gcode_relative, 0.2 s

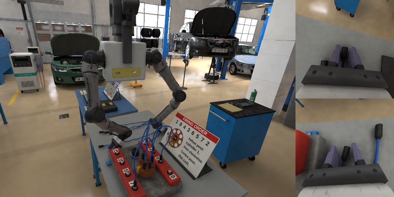R 173 -155 22, 20 -75 -63, -97 -25 0, 38. L 70 379 22, -16 75 -64, 98 20 0, 27. Base. Camera 1182 -300 849, -85 37 -37, 38 92 4

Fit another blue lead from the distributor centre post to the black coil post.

T1 G91 G1 X0.0 Y0.0 Z0.0 A0.0 B0.0 C0.0 S0.3
T2 G91 G1 X0.0 Y0.0 Z0.0 A0.0 B-0.3 C0.0 S1.1
